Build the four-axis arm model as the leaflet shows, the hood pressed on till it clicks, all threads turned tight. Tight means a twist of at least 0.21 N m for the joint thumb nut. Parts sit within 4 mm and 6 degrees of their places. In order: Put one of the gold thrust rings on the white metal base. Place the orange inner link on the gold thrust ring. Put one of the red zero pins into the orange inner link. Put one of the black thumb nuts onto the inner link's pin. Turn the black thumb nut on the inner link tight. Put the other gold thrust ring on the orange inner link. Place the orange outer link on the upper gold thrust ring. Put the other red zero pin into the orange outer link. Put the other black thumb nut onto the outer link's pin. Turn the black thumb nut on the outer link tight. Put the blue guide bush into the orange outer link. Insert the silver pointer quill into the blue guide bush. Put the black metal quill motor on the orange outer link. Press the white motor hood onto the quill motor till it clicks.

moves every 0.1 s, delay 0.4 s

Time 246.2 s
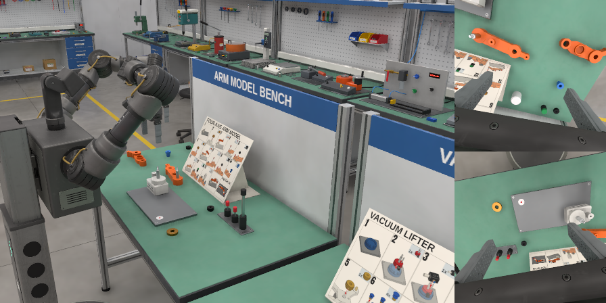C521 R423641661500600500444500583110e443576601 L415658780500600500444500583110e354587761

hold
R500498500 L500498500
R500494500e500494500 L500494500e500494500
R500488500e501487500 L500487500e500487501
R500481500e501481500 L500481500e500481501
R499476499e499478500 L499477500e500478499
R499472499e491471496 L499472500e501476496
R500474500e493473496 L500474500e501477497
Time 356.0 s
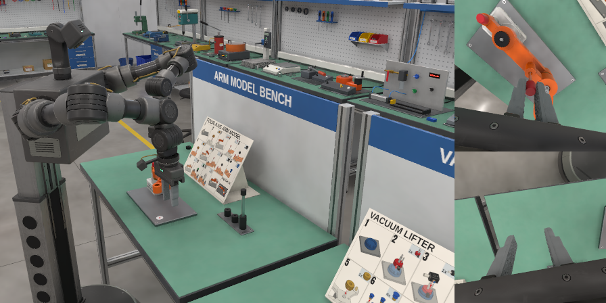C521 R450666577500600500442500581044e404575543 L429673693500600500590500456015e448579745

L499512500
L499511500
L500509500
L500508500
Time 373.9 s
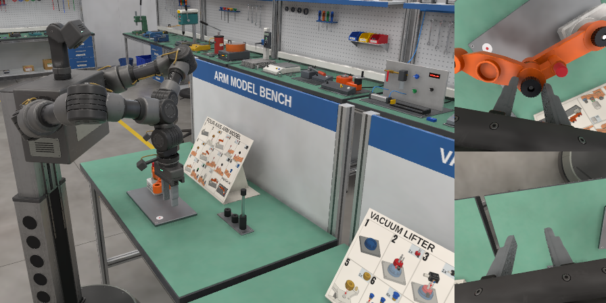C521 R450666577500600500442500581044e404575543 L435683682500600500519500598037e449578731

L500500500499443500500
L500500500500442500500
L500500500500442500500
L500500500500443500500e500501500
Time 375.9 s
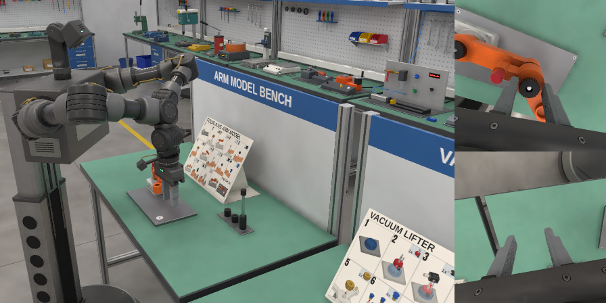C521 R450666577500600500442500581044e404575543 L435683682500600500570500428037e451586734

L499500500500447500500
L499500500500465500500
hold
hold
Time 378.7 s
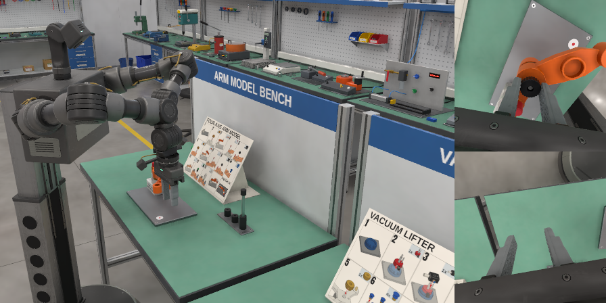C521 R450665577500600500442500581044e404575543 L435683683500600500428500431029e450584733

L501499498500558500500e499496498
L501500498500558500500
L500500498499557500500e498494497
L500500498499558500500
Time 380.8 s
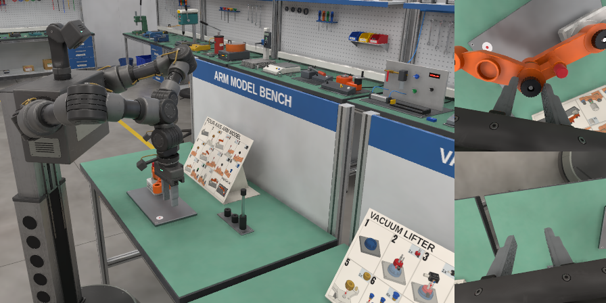C521 R450666577500600500442500581044e404575543 L435683682500600500514500599037e449578731

L500500500500446500500
L500500500499446500500e500502501
L500500501500446500500
L500500501500446500500
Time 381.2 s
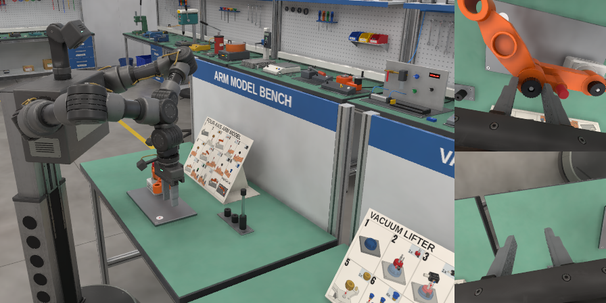C521 R450666577500600500442500581044e404575543 L435683682500600500443500582037e449580731

L499500500500447500500
L499500500500448500500
L500500500500447500500e500501499
L500500500500446500500
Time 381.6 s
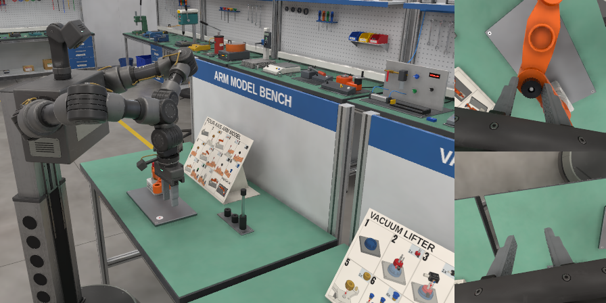C521 R450666577500600500442500581044e404575543 L435683682500600500402500518037e450581732

L500499500500446500500
L499500500500446500500
L500500500500447500500
L500500500500446500500e500501499
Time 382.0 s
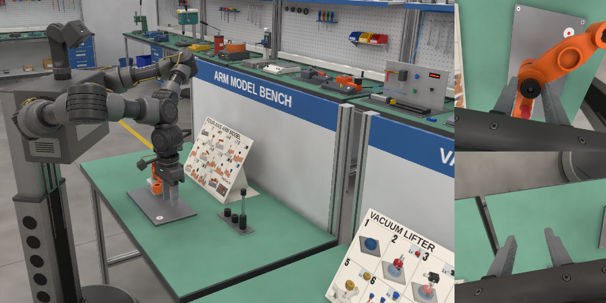C521 R450666577500600500442500581044e404575543 L435683682500600500417500445037e450583733

L500500500500447500500
L500500500500446500500
L500500501500446500500
L500500500500447500500
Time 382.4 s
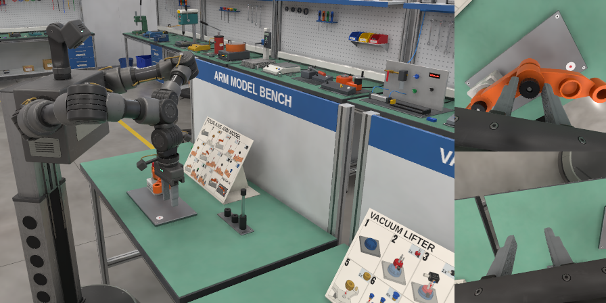C521 R450666577500600500442500581044e404575543 L435683682500600500479500402037e451585734

L500500500500447500500e500500499
L500500500500447500500
L500499500500447500500
L500500500500447500500
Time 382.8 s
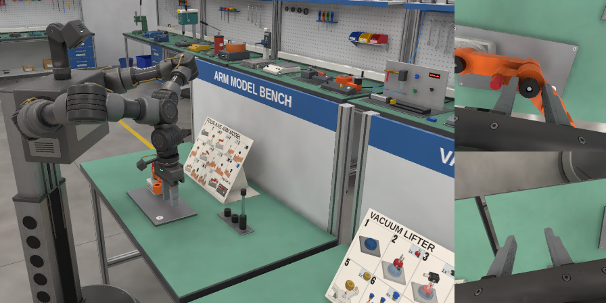C521 R450666577500600500442500581044e404575543 L435683682500600500553500415037e451586734

L500500500500446500500
L500500500500447501500e500501500
L499500500499458500500
L499500500500479500500
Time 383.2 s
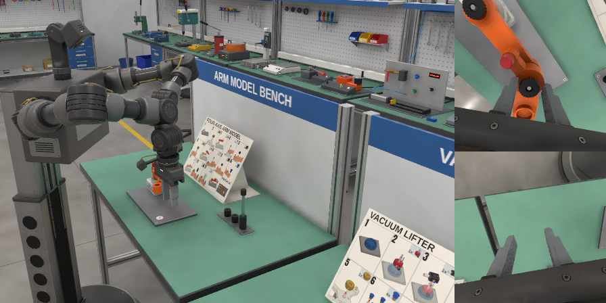C521 R450666577500600500442500581044e404575543 L435683682501600500594499467037e451587734

hold
hold
L500500500500500500463
hold
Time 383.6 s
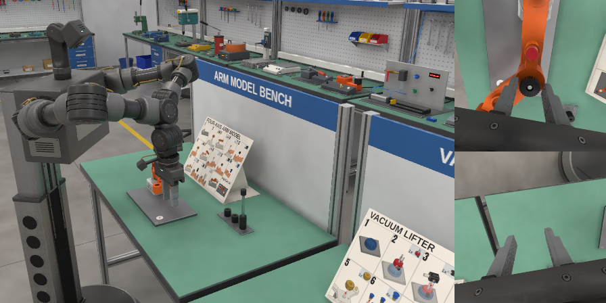C521 R450666577500600500442500581044e404575543 L435683682501600500591500541037e451588735

hold
hold
L500500501500513500500
L500500501500535500500
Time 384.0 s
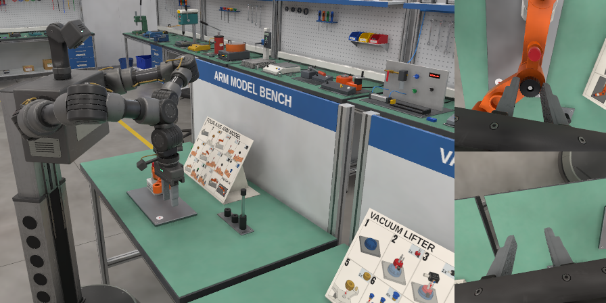C521 R450666577500600500442500581044e404575543 L435683682500600500590500543030e451588735

L500500501500551500500
L501500501500557500500e499495499
L501500501500557500500
L501500501500557500500
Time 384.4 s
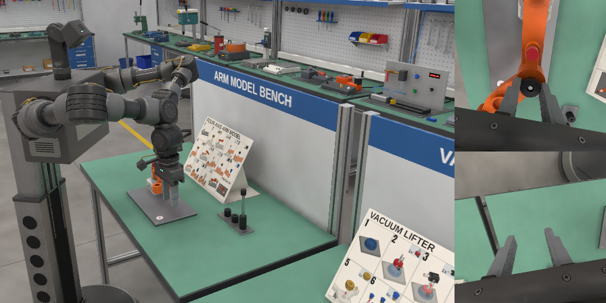C521 R450666577500600500442500581044e404575543 L435683682500600500593500537029e451588735

L501500501500558500500
L502500500500558500500e499494498
L502500500500557500500
L502500500500557499500
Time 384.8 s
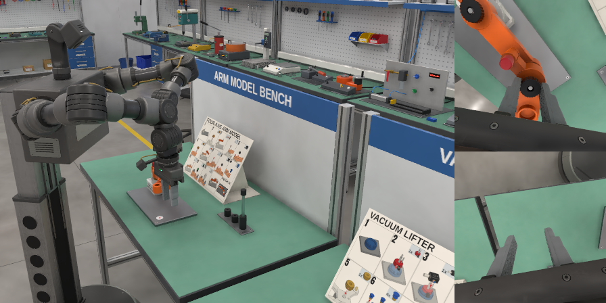C521 R450666577500600500442500581044e404575543 L435683682500600500588500452029e451587734

L502500500500558499500
L502500500500557499500e499495499
L502500499499557500500
L502500499500558500500
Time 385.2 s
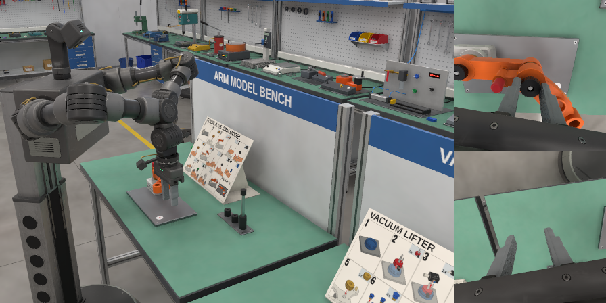C521 R450665577500600500442500581044e404575543 L435683682500600500523500403029e451586734

L502500499500558499500e499494497
L502500499499558499500
L502500498499558500500
L501500498500558500500e499495498
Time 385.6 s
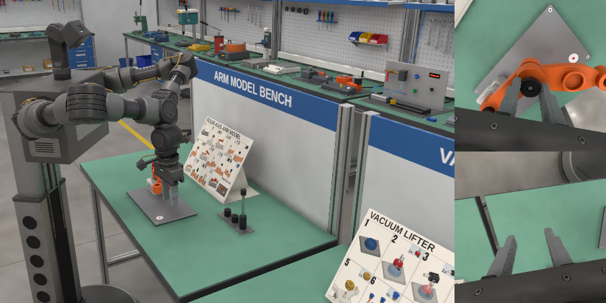C521 R450665577500600500442500581044e404576543 L435683683500600500453500412029e451584733

L501500498500557500500
L501500498499557500500
L501500498499558500500e499496499
L500500498500557500500
